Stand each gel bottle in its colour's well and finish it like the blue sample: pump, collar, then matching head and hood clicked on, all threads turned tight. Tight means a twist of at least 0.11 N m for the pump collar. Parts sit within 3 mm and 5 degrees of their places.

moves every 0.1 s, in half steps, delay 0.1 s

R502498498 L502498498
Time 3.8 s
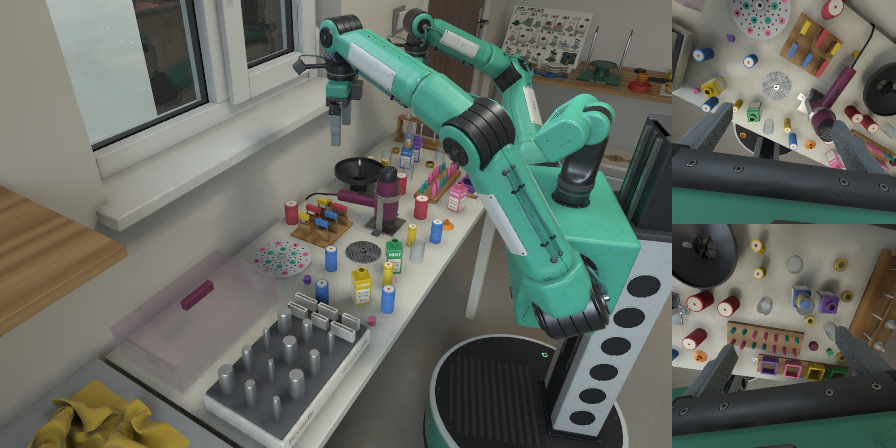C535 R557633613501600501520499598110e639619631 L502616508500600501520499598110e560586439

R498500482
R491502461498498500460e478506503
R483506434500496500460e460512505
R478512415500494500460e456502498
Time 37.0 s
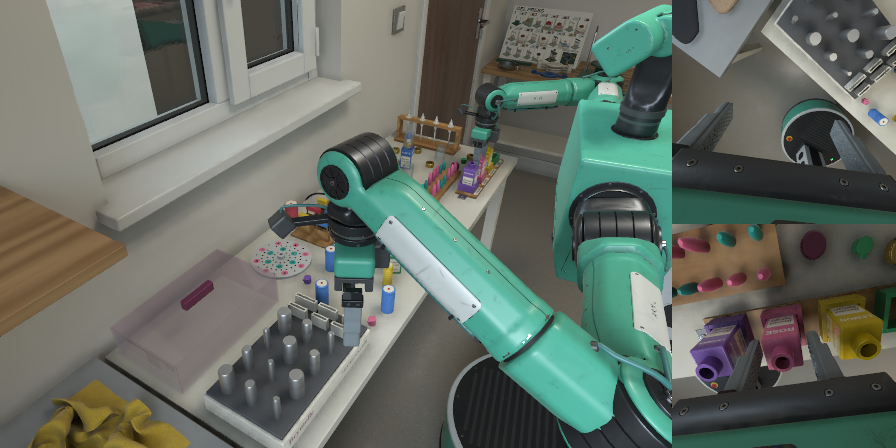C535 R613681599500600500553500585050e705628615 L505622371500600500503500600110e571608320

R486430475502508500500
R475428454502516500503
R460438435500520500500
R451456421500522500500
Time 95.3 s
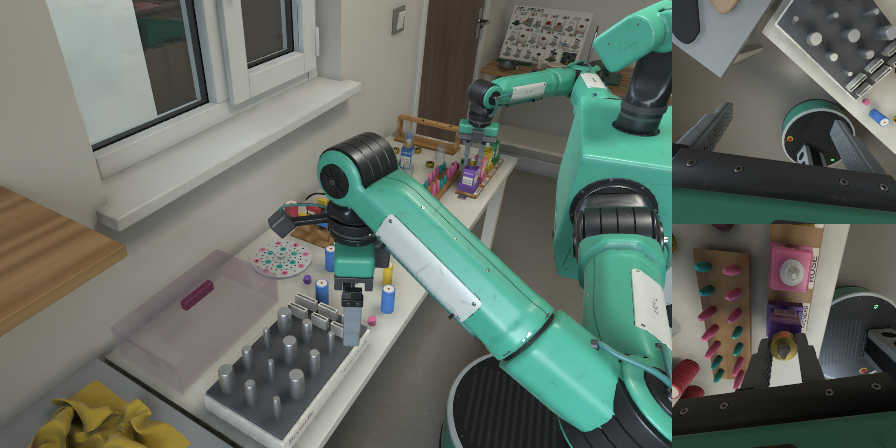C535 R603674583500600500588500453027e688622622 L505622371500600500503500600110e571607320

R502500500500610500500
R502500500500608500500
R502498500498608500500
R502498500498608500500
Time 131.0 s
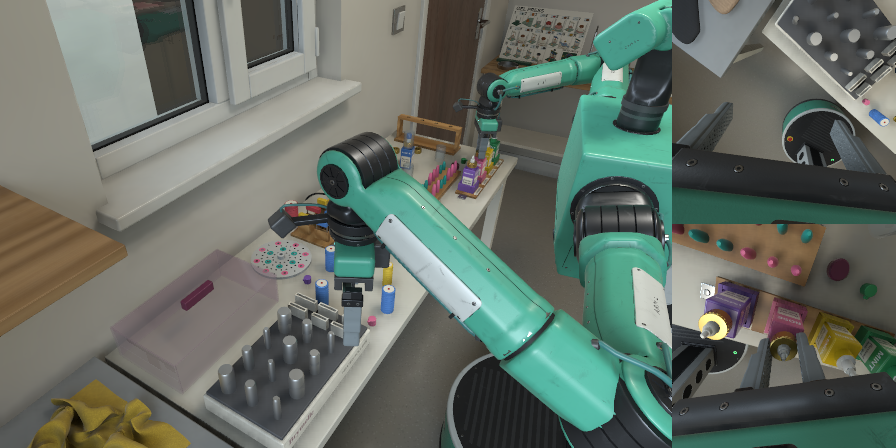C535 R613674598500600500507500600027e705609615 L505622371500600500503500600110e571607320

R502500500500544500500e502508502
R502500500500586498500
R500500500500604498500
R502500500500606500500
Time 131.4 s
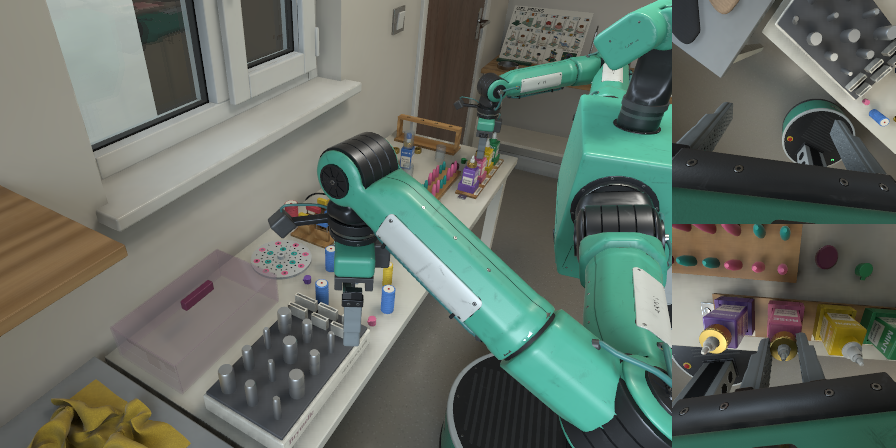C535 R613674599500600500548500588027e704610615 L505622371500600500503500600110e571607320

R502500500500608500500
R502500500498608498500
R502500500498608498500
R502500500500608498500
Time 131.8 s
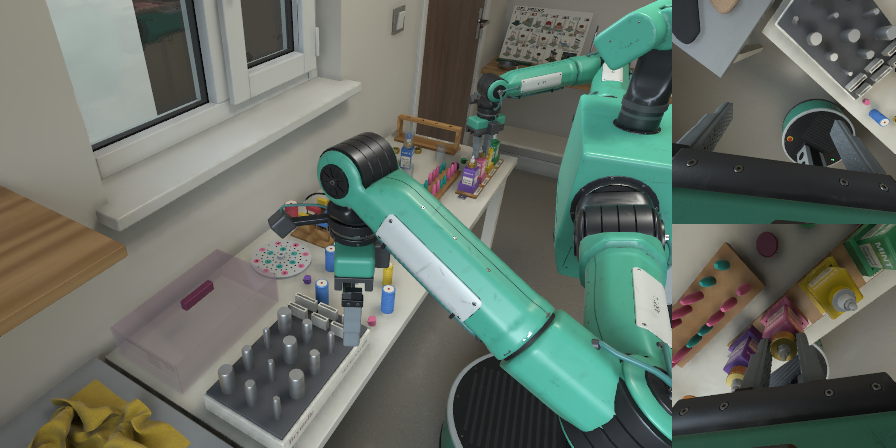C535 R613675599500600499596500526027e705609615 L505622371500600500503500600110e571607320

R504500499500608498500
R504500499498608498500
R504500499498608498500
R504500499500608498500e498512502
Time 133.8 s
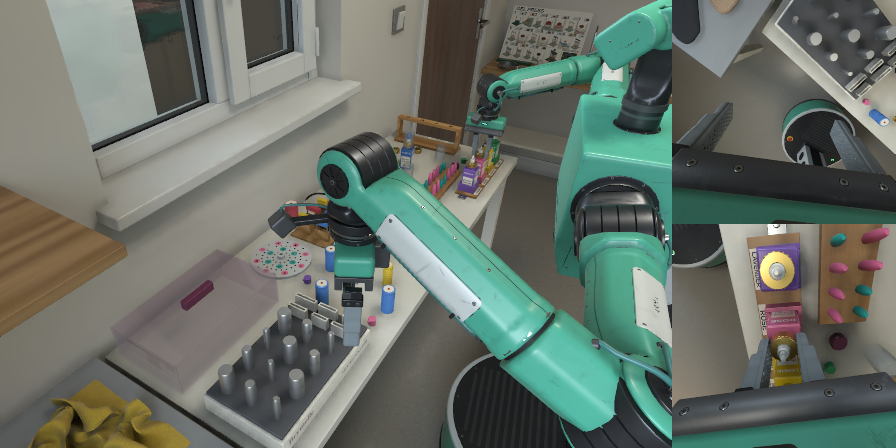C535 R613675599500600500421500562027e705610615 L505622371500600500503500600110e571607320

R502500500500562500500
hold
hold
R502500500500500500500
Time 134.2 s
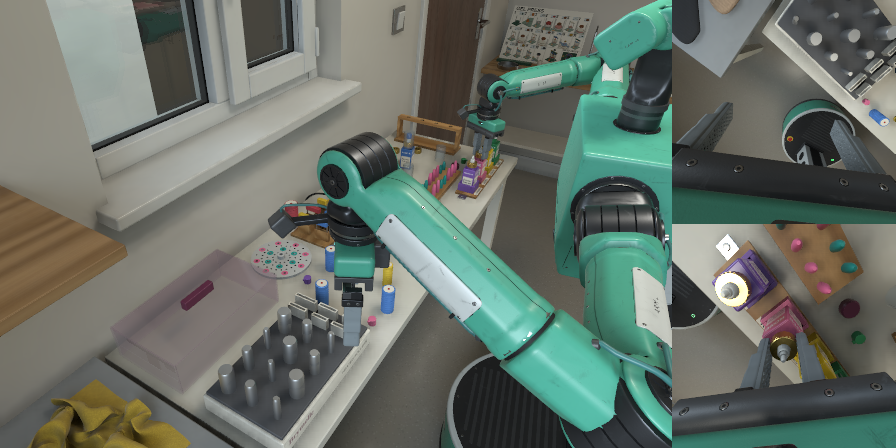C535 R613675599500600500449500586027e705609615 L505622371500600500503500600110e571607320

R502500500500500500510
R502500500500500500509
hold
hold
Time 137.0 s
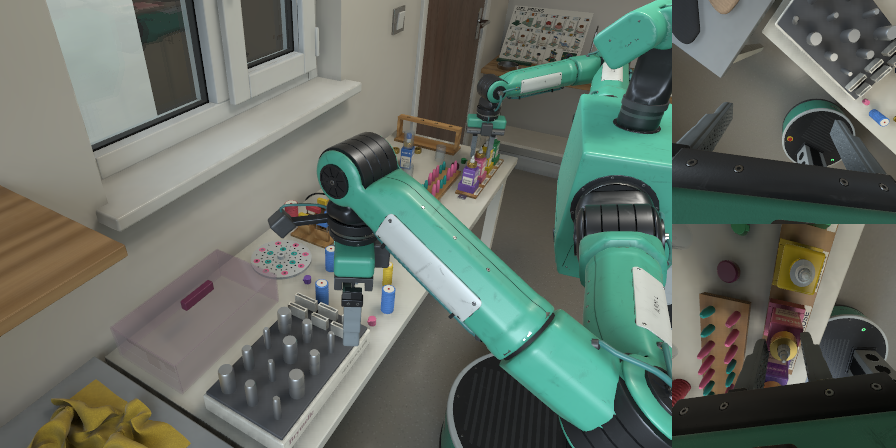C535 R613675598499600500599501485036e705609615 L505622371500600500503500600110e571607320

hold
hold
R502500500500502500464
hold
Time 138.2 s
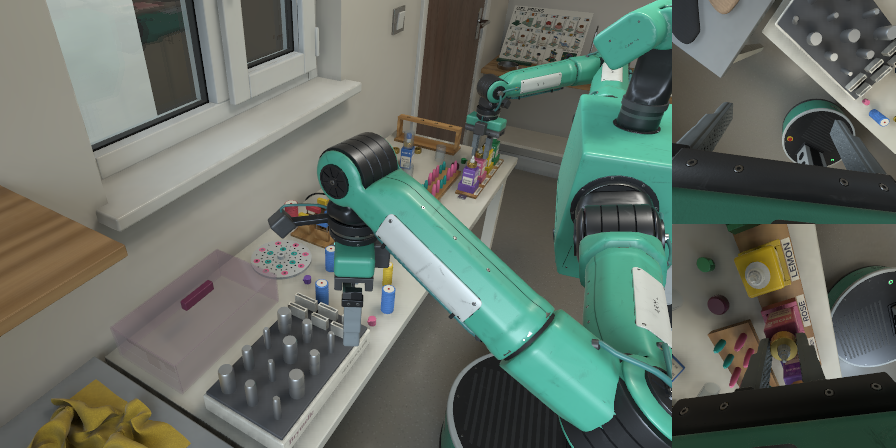C535 R613675599500600500564500423027e705609615 L505622371500600500503500600110e571607320

R504500499500606498500
R504500499500608498500
R504500499500608498500
R502500498498608498500
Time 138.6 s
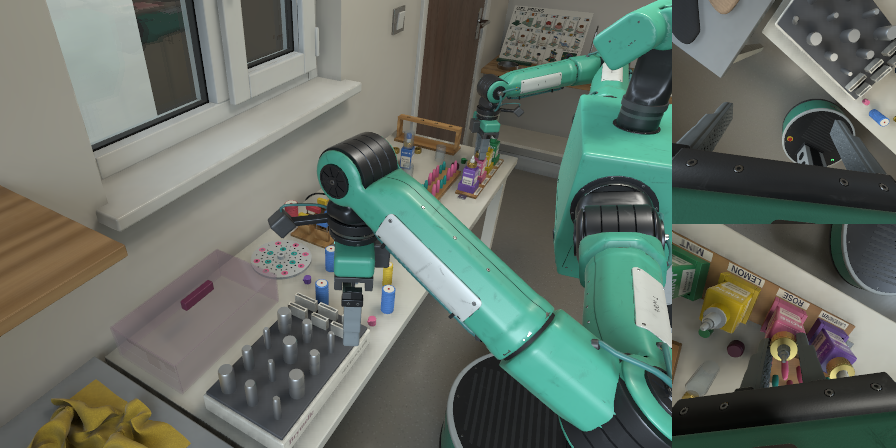C535 R613675599500600500489500401027e705609615 L505622371500600500503500600110e571607320

R502500498498608498500
R502500498498606498500
R502500498498608498500e498508502
R502498498498608498500
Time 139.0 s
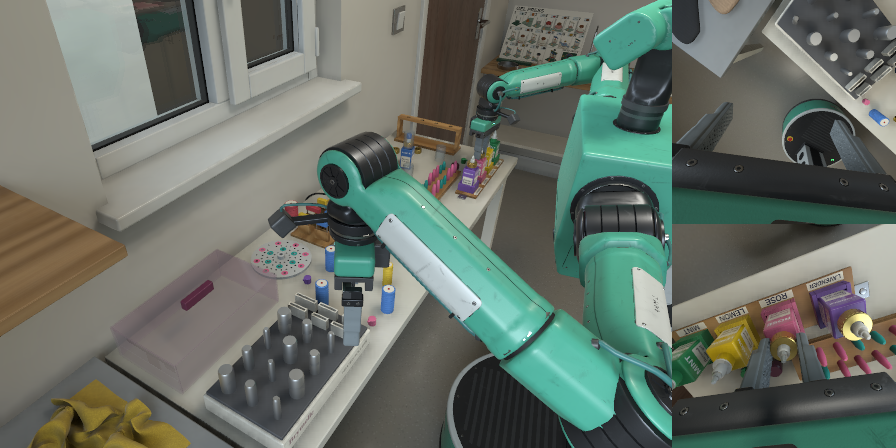C535 R613675599500600500421500439027e705609615 L505622371500600500503500600110e571607320

R502498498500606500500
R502500500500606500500
R502498500498608500500
R502498500498608498500
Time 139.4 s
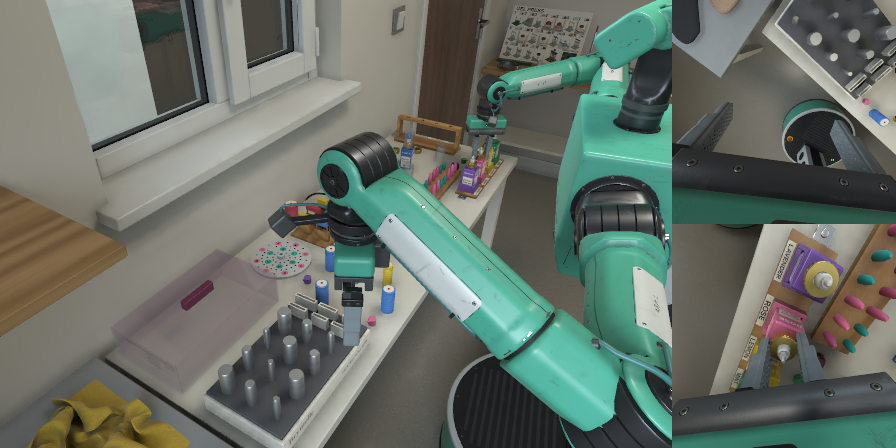C535 R613676599500600500401500515027e705609615 L505622371500600500503500600110e571607320

R502498498500606498500
R502500498500606498500
R502500498498600498500
R502500500498564500500
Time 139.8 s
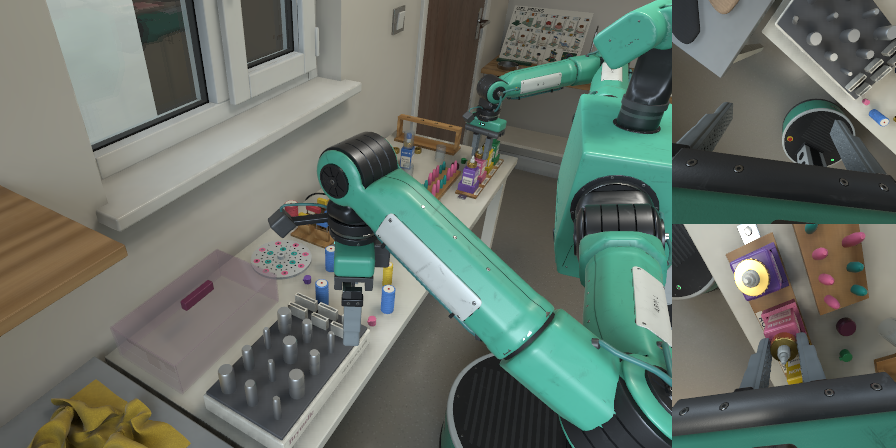C535 R613676599500600500440500580028e704609615 L505622371500600500503500600110e571607320

R504498499500526500500
hold
hold
R504498499500500498510
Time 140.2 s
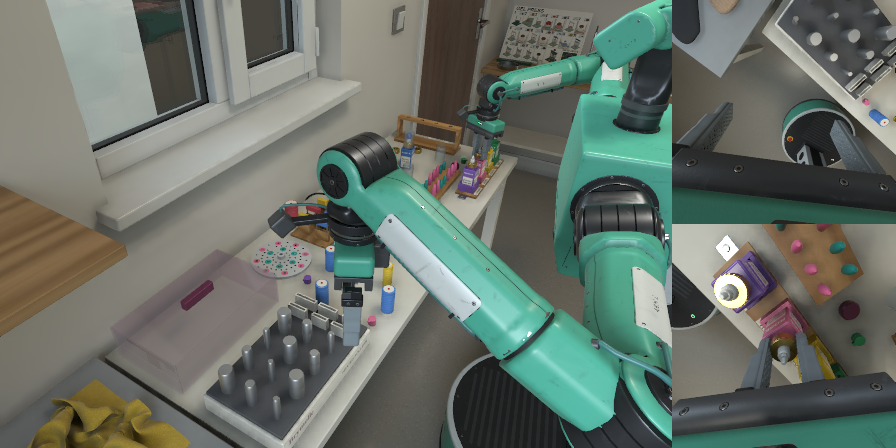C535 R613676599499600500449500586027e705608615 L505622371500600500503500600110e571607320

hold
hold
hold
hold
hold
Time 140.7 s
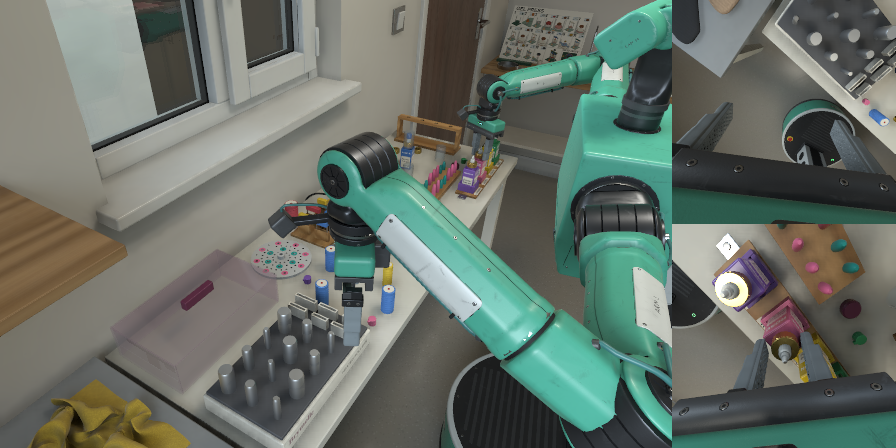C535 R613676599500600500449500586037e704609615 L505622371500600500503500600110e571607320

R502478500e502504500
R500454502e502506500
R494436510500494502500e500512502
R485432522500486502507e487516507
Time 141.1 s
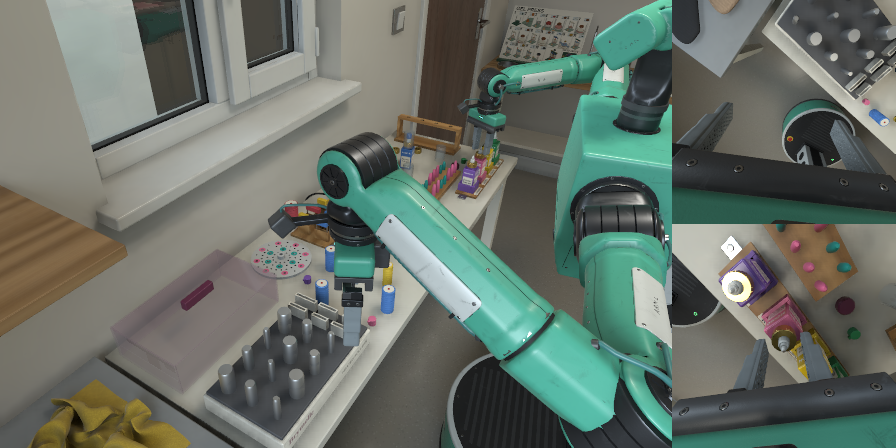C535 R612667600500600500447500585037e705610615 L505622371500600500503500600110e571607320

R467456544500478500500e463524517
R451490565500472500500
R445514574500470500500
R445524574502470500500
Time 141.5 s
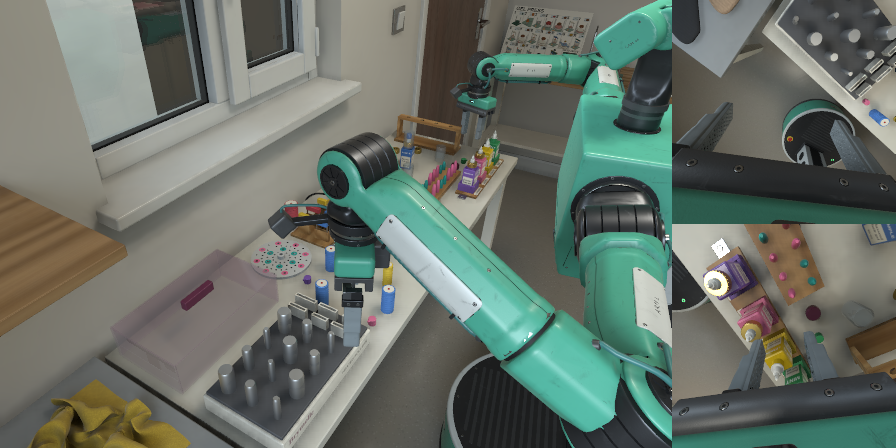C535 R603663612500600499432501574044e696616619 L505622371500600500503500600110e571607320

R445526574502468502500
R445526574502468502500
R445526574502468502500
R443526575502468502500
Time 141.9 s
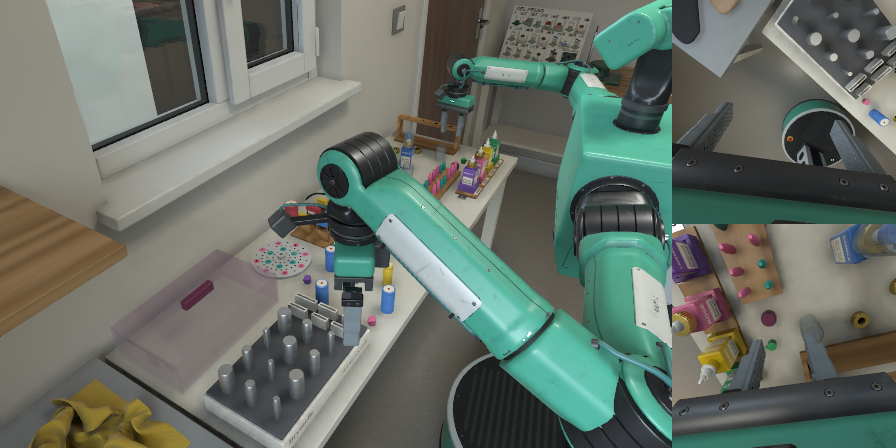C535 R591669628500600499417500555044e684625623 L505622371500600500503500600110e571607320

R445526574502470502500
R445524574502470502500
R450520567502472502500
R456518559502474502500
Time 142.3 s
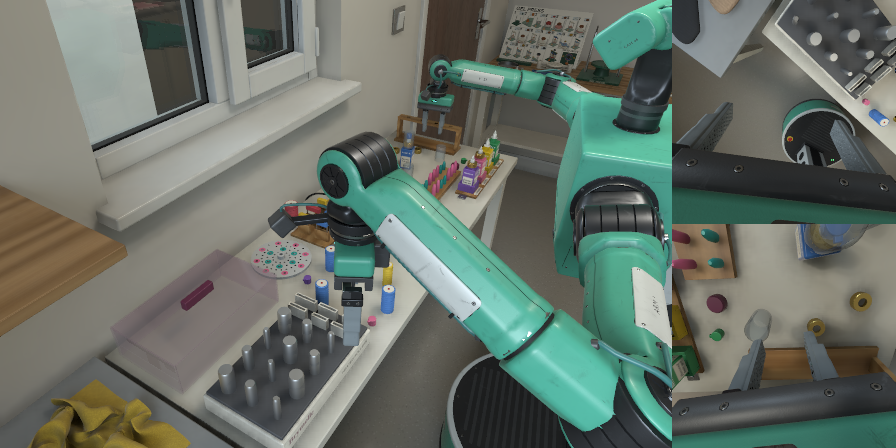C535 R579674644500600499407500536044e670632624 L505622371500600500503500600110e571607320

R466514547502480500500
R475510534502486500500
R488506519502492502500
hold
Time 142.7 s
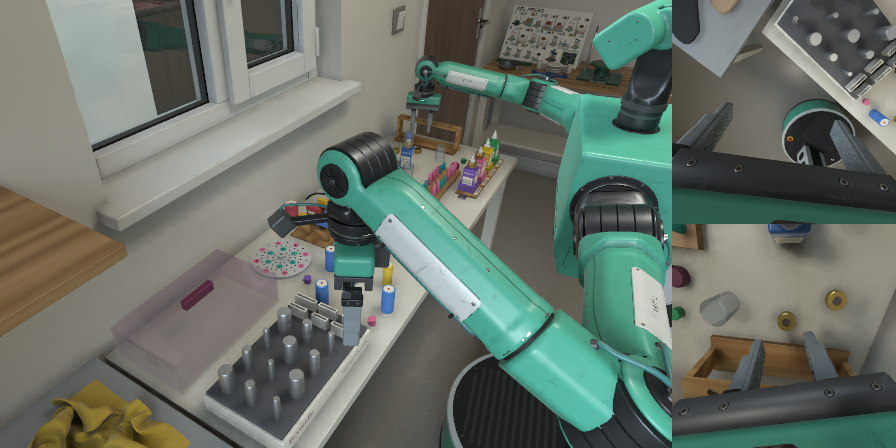C535 R573677651500600499403500525044e662635624 L505622371500600500503500600110e571607320

hold
hold
R502516500
R502536500
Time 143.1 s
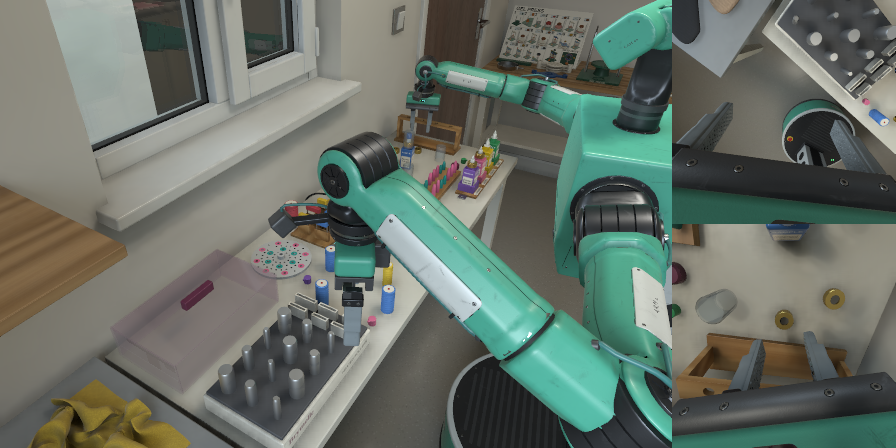C535 R573678651500600499403500525044e662635624 L505622371500600500503500600110e571607320

R502552500
R500560500e500510498
R500560498
R502550498
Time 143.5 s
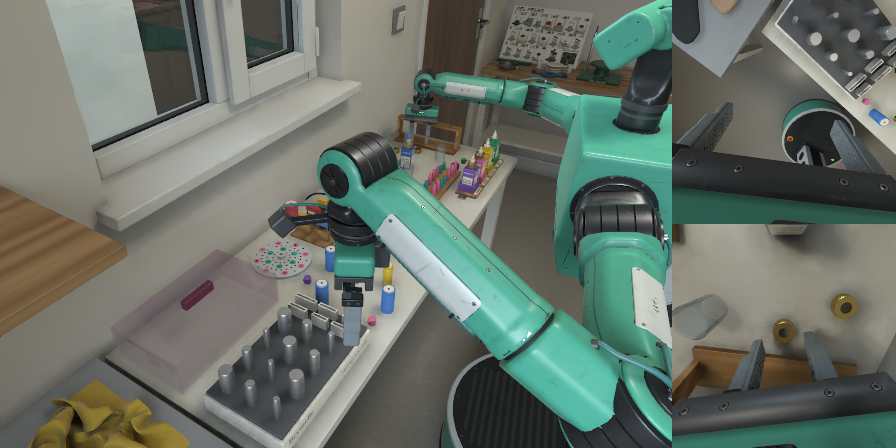C535 R573689651500600499403500525044e662637624 L505622371500600500503500600110e571607320

R502540500
R502528500
R502514498
hold
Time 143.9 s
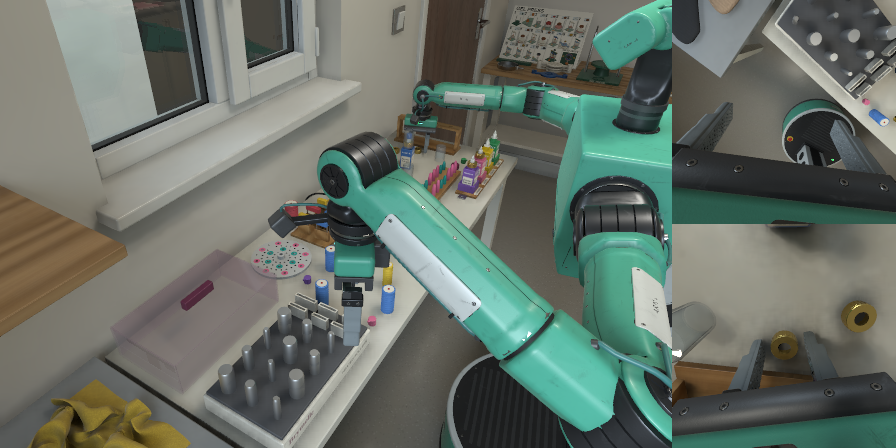C535 R574698651500600499403500525044e663639623 L505622371500600500503500600110e571607320

hold
R500498500502500500460
R500498500500500500460
R502498500500500500460
hold
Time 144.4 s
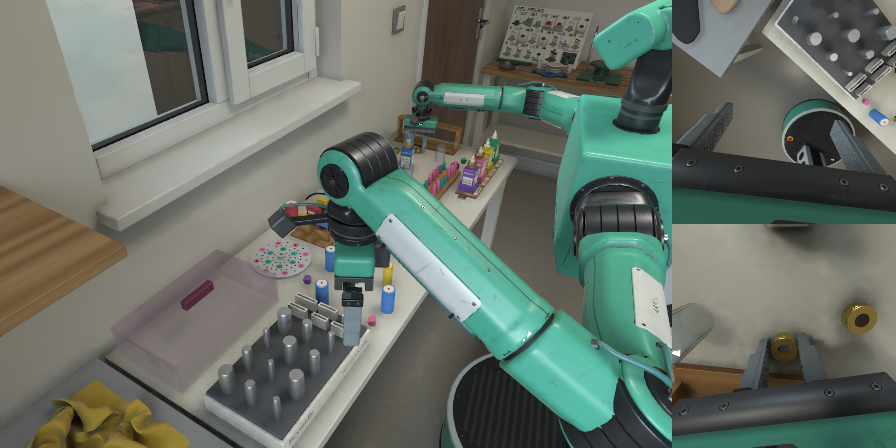C535 R573698651500600499403500525027e662639623 L505622371500600500503500600110e571607320

hold
hold
R502472500
R502444500500498500500
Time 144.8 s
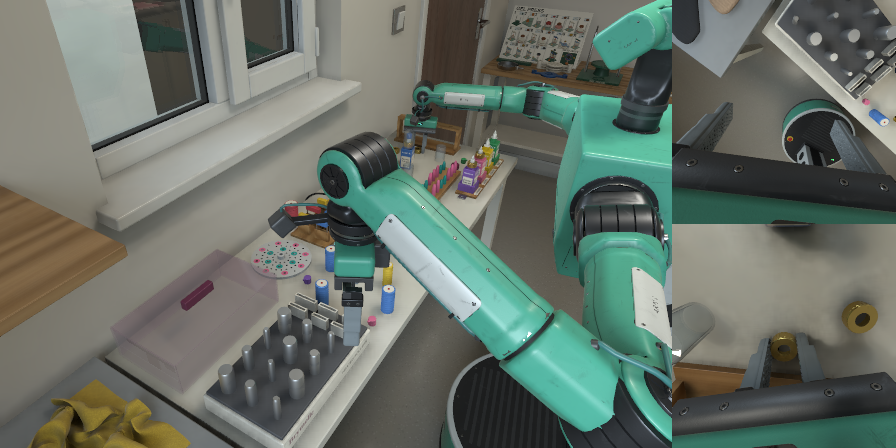C535 R573696651500600500403500525027e663639623 L505622371500600500503500600110e571607320

R507420494500490500500
R516412488500478500500
R530412481500456500500
R544426469500436500500
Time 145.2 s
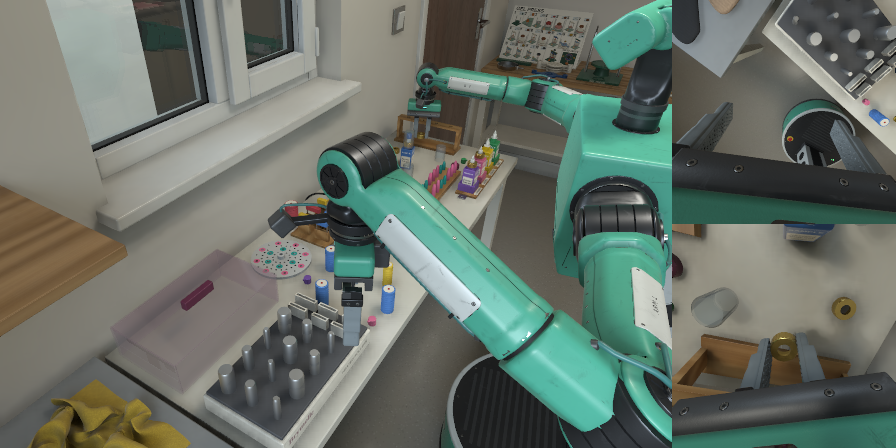C535 R576678649500600500400500506027e666633624 L505622371500600500503500600110e571607320

R560450457500426500500
R572468448498424500500
R576478446498426500500
R578480445498424500500
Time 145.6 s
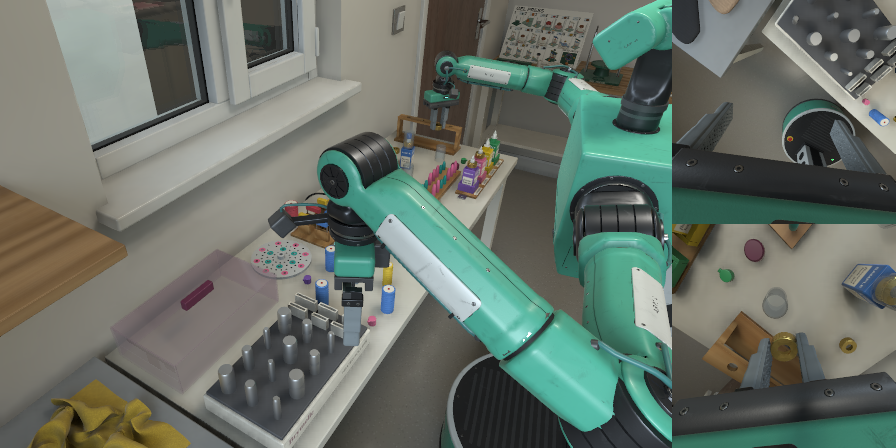C535 R590669639499600500412499452027e682625623 L505622371500600500503500600110e571607320

R577480443500424500500
R577480443500424500500
R577482443498424500500
R577484443498426500500
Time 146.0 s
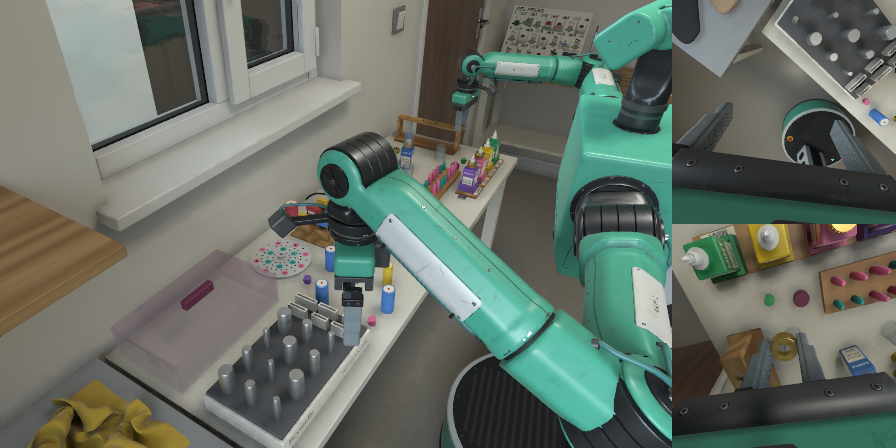C535 R607665627499600500453500412027e700613617 L505622371500600500503500600110e571607320

R574486446498430500500e569450462
R568488449500434500500e563460461
R554498459500446500500
R538506471498460500500
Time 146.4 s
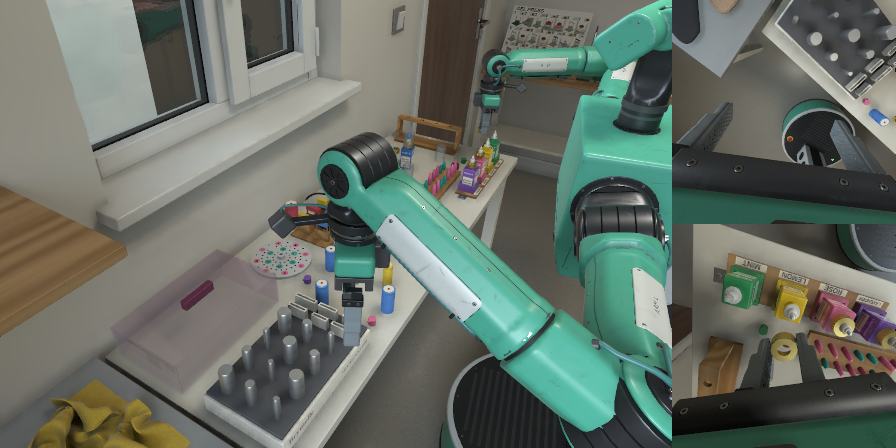C535 R621663616499600500500500400027e714603609 L505622371500600500503500600110e571607320

R522506487498478500500
R507502496
hold
hold
R502516500
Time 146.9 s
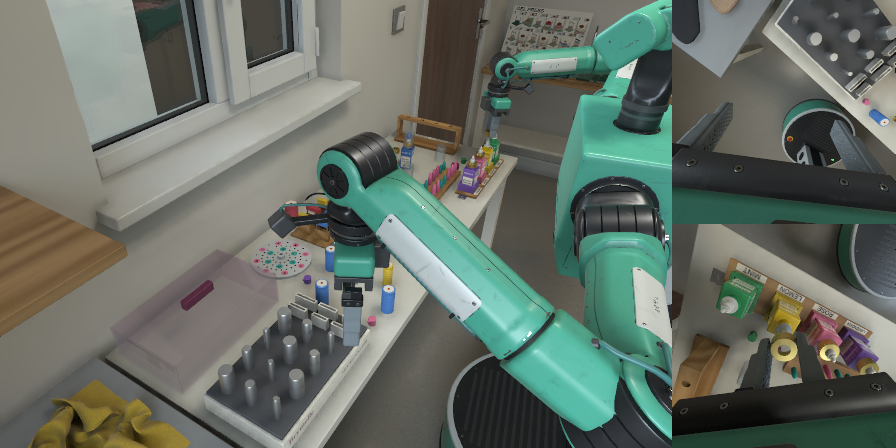C535 R623664614499600499510500400027e717601607 L505622371500600500503500600110e571607320

R500534500
R500540498
R500534500
R502524500
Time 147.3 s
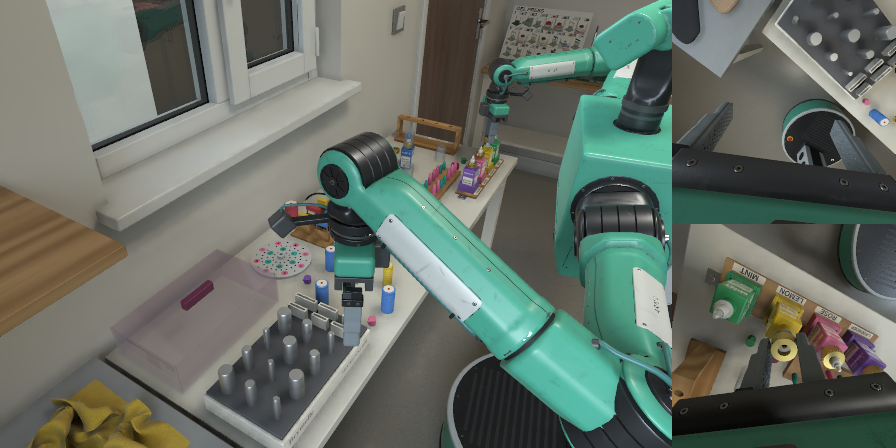C535 R623671614499600499510499400027e715602608 L505622371500600500503500600110e571607320

R502514500
hold
hold
hold
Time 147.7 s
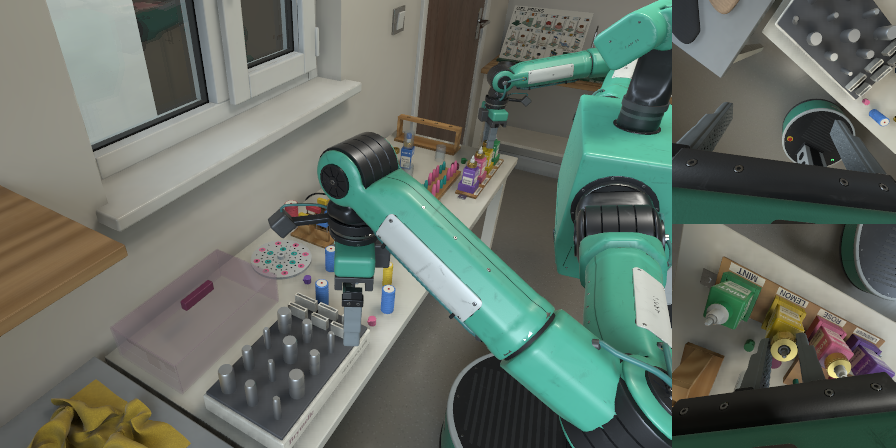C535 R623673614499600500510500400027e715601608 L505622371500600500503500600110e571607320

R502504498500540498500
R502504498498582498500
R502504498498596498500e498504502
R502504498498600498500
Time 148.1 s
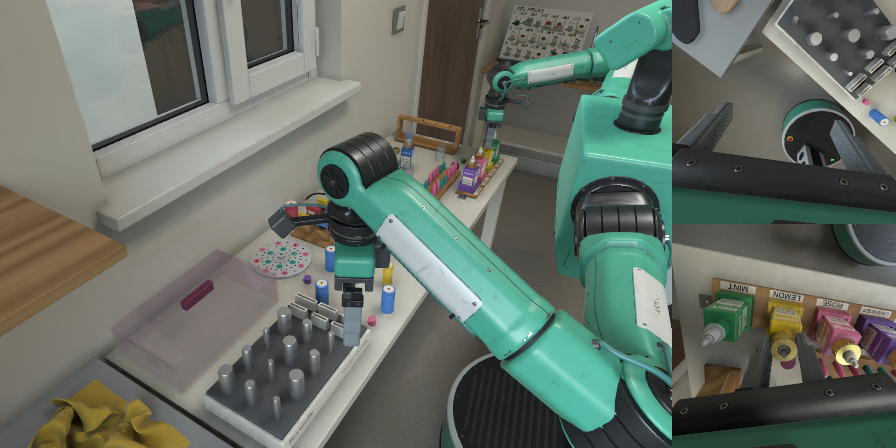C535 R623673614499600500463500407027e715601608 L505622371500600500503500600110e571607320

R502504498498600498500
R502504498498600498500
R502504498498600498500
R502504498498600498500e498504502
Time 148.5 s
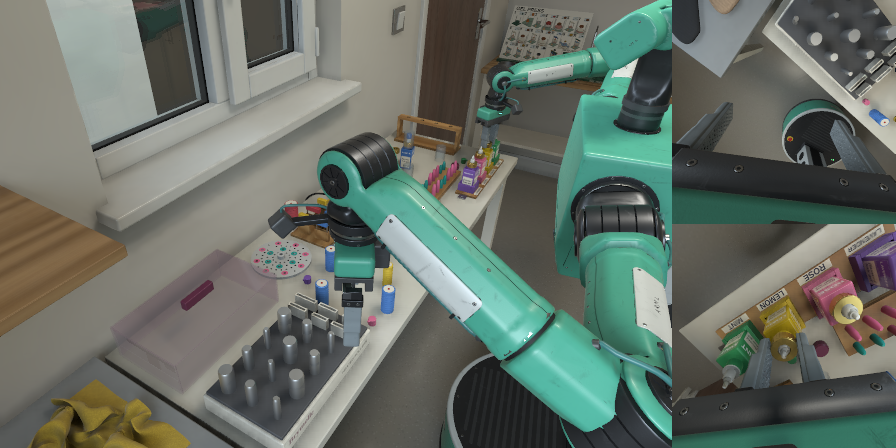C535 R623673614500600500410500457027e715601608 L505622371500600500503500600110e571607320

R502504498498598500500
R502504498498598500500
R502504498498600498500
R502504500496600499500e498504502
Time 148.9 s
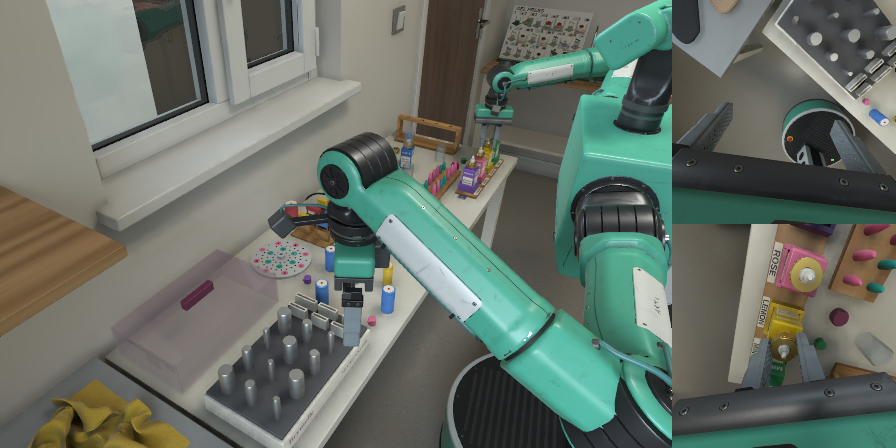C535 R622673614500600501404500528027e714600608 L505622371500600500503500600110e571607320

R502504500496598499500
R502504500498598498500
R502504500498600498500
R502504500498592498500
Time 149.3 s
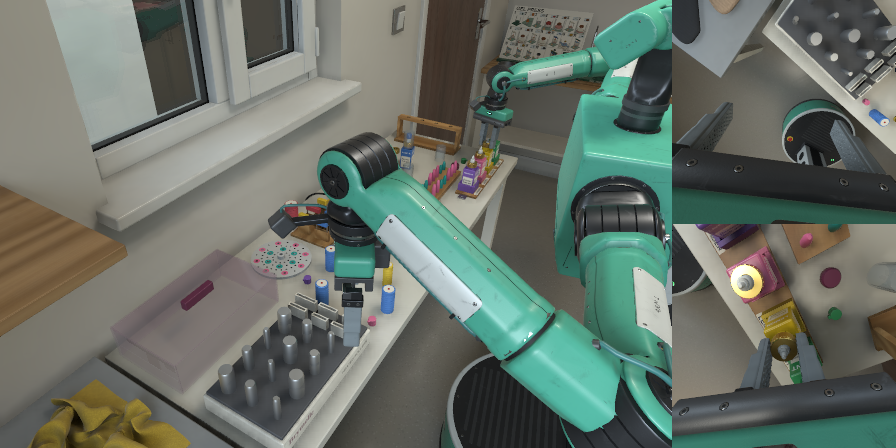C535 R622673614499600500448499585027e714600608 L505622371500600500503500600110e571607320

R502504498498560498500
hold
hold
hold
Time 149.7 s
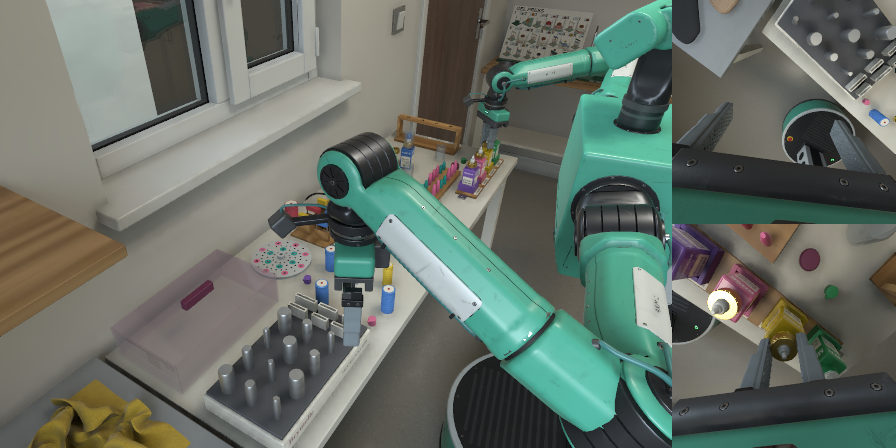C535 R622673614500600500471499596027e714600608 L505622371500600500503500600110e571607320

R503504497498500500510
R503504497498500500509
R502502500
hold
R502498500500476500500e500508502
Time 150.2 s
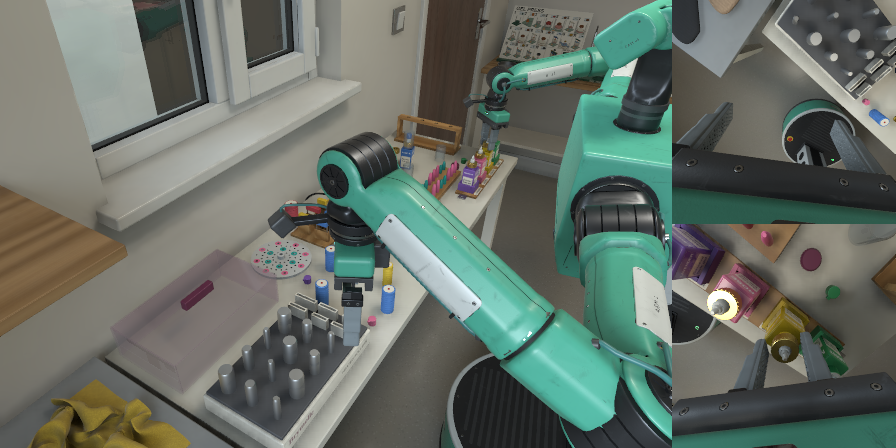C535 R622674614499600500471500596036e714600608 L505622371500600500503500600110e571607320

R504498499500434500500
R502498500500404502500
R502498500502394502500
R502498500502390502500
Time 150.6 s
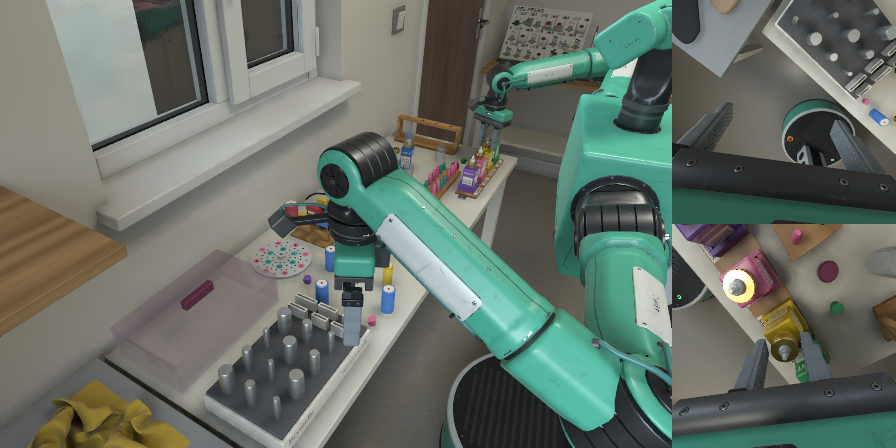C535 R623674614499600499427500568036e715600608 L505622371500600500503500600110e571607320

R502498500500392502500e500506500
R502498500500392502500
R502500500502392502500
R502500500502392502500
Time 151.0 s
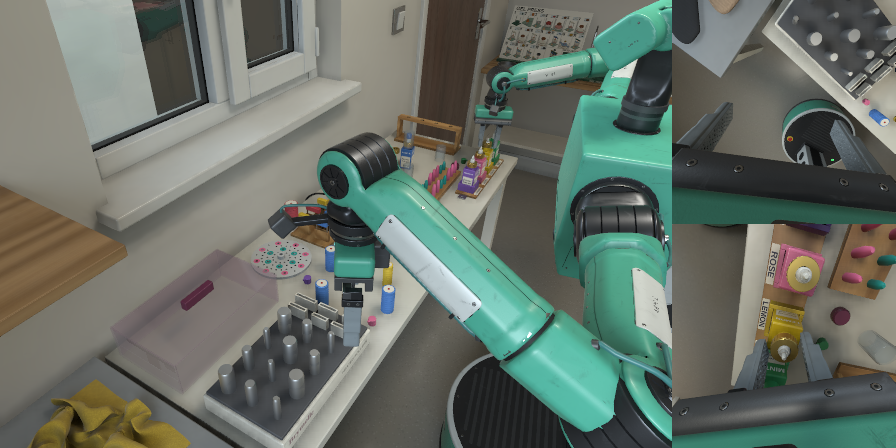C535 R623674614500600499400499494036e715601608 L505622371500600500503500600110e571607320

R502500500500392502500
R502498500500392502500e500508502
R502498500502392502500
R500498500502392502500
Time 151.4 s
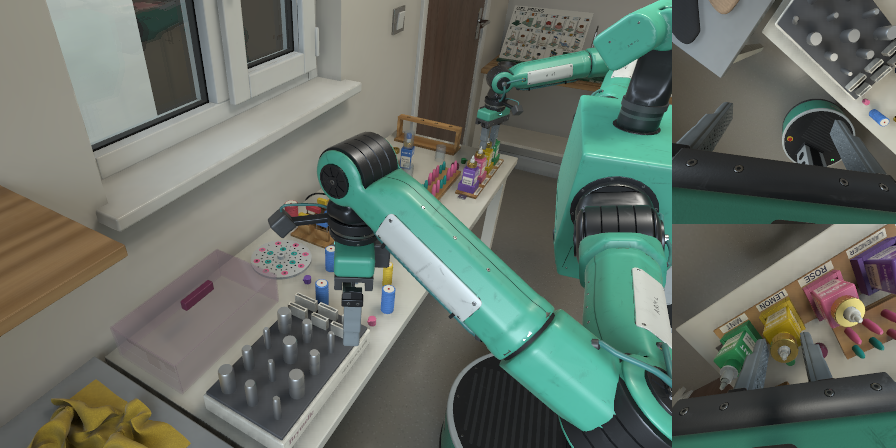C535 R623674614499600500435499424036e715602608 L505622371500600500503500600110e571607320

R502500500500390500500
R502498500500392502500
R502500500500392502500e500504500
R502500500502392502500
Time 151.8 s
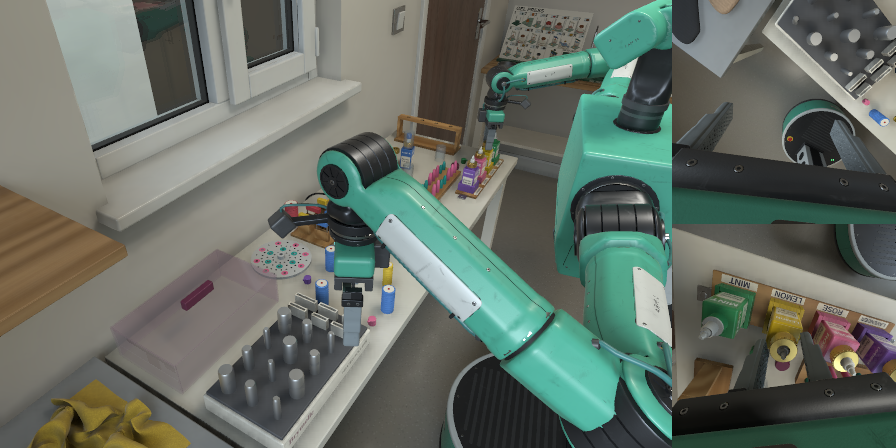C535 R623674614500600500512500401036e715602608 L505622371500600500503500600110e571607320

R502498500502392502500
R502498500500392502500
R502500500500392500500e497506503
R502498500500392502500
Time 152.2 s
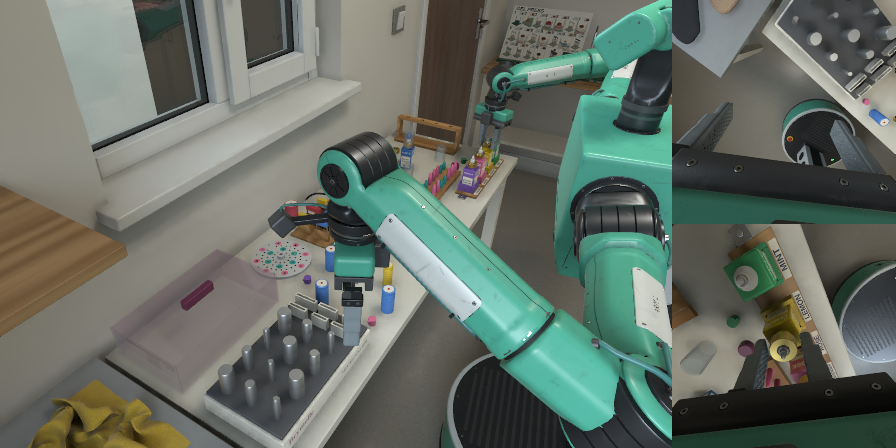C535 R623674614500600500580500440036e715602608 L505622371500600500503500600110e571607320

R502498500500392502500
R502498500502392502500
R502500500502392502500e498510502
R502500500500392500500
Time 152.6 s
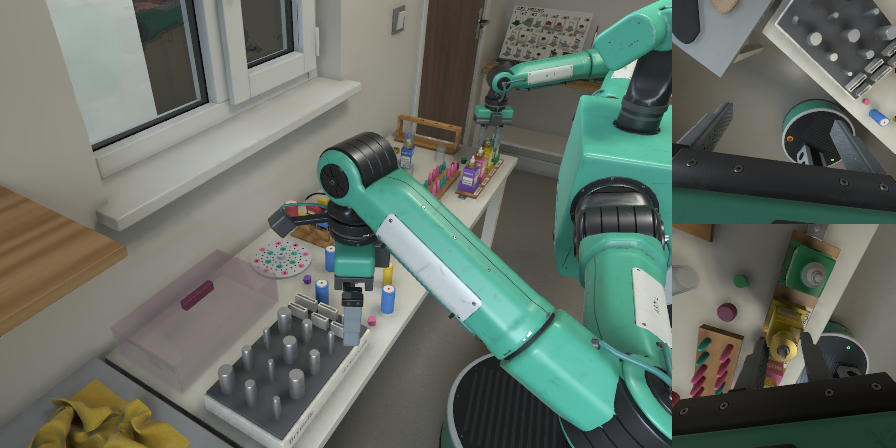C535 R623674614499600500598501518036e715603608 L505622371500600500503500600110e571607320

R502498500500392500500
R502498500500392502500
R500498498500394502500
R502500498502416502500
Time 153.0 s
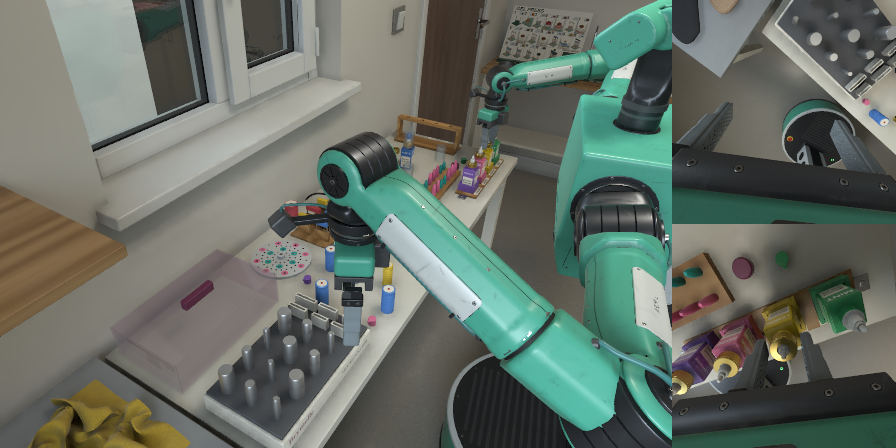C535 R623674614500600499555501583036e715603609 L505622371500600500503500600110e571607320

R502500500502458502500
hold
hold
R502498500500502500464
